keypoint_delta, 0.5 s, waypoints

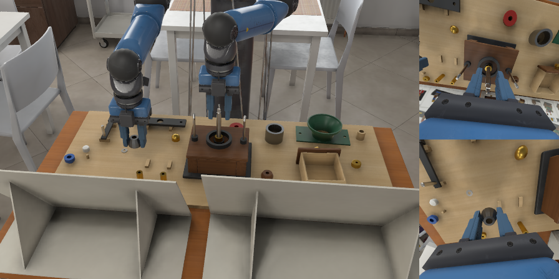R -199 702 868, -1 100 0, 100 1 -9, 34. L 22 621 880, 0 100 0, 99 0 -10, 31. Base. Camera 787, 0 63 78, 100 0 0

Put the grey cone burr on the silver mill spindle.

R600410499534500499466500505 L561520600534500476462500484 B500501500
